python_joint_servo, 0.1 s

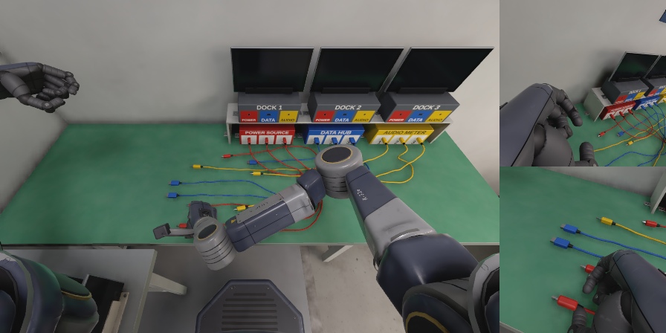R joints -8 64 -109 99 14 -74 134, 323 184 818, -3 47 -88, 100 4 -1, 10, tips 18 29 106, 18 64 108, 6 43 74, -10 40 66, -21 39 59. L joints 67 72 -35 62 107 -103 8, 479 386 1139, -16 -82 -56, -98 19 0, 12, tips 18 -28 107, 17 -66 108, 6 -43 74, -10 -40 66, -21 -39 59. Torso joints 559. Base. Head 0 54. Camera 106 3 1411, 59 0 -81, 0 -100 0
right.servo_j([-0.131, 1.112, -1.908, 1.730, 0.241, -1.293, 2.337])
right.gripper.move(0.010)
right.move_thumb(0.018, 0.029, 0.106)
right.move_index(0.018, 0.064, 0.108)
right.move_middle(0.006, 0.043, 0.074)
right.move_ring(-0.010, 0.040, 0.066)
right.move_little(-0.021, 0.039, 0.059)
left.servo_j([1.162, 1.253, -0.607, 1.078, 1.859, -1.796, 0.146])
left.gripper.move(0.012)
left.move_thumb(0.018, -0.028, 0.107)
left.move_index(0.017, -0.066, 0.108)
left.move_middle(0.006, -0.043, 0.074)
left.move_ring(-0.010, -0.040, 0.066)
left.move_little(-0.021, -0.039, 0.059)
torso.move(0.559)
base.move(0.000, 0.000, 0.000)
head.move(0.002, 0.942)

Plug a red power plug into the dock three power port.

right.servo_j([-0.169, 1.081, -1.912, 1.663, 0.214, -1.263, 2.352])
right.move_index(0.017, 0.064, 0.108)
right.move_middle(0.006, 0.044, 0.074)
right.move_ring(-0.010, 0.040, 0.067)
right.move_little(-0.022, 0.039, 0.059)
left.servo_j([1.162, 1.252, -0.607, 1.081, 1.859, -1.795, 0.147])
left.move_index(0.018, -0.066, 0.108)
left.move_middle(0.006, -0.044, 0.074)
left.move_little(-0.021, -0.040, 0.059)
head.move(-0.001, 0.940)
